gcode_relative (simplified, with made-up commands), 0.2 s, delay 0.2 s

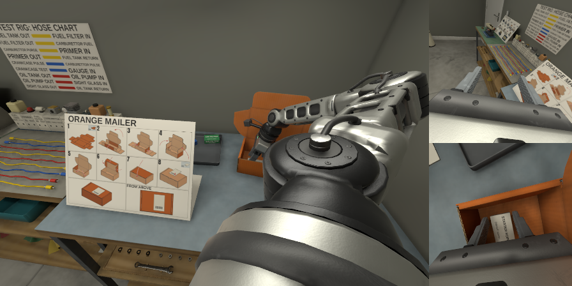R 209 -630 899, 34 6 -94, 19 -98 0, 51. L 503 32 1211, 93 -16 -34, -17 -99 1, 80. Base. Head -62 36. Camera 82 -78 1369, 38 -72 -58, -88 -47 0

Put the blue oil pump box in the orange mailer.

T1 G91 G1 X16.1 Y3.5 Z39.1 A-0.1 B-0.2 C-1.5 S51.4
